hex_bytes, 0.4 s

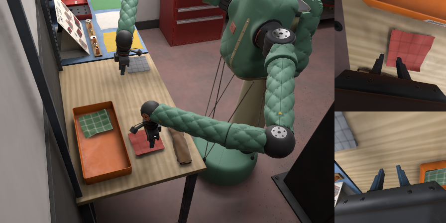R -199 1010 1280, -13 99 6, 31 10 -95, 34. L -22 1078 843, 0 100 1, -31 -1 95, 34. Base. Camera 2011, 4 72 70, 100 -5 0

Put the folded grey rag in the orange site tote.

9FA4638BB77889780AB0F7FF800805800800800B05800800800
